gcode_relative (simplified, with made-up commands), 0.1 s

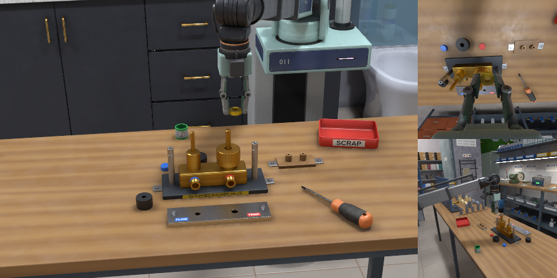R 783 -305 178, 0 0 -100, 0 100 0, 29. Base. Camera 2130 -461 798, -89 6 -46, 8 100 -2

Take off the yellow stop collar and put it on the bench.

G91 G1 X-13.5 Y6.1 Z-17.9 A0.0 B0.0 C0.0 S24.7
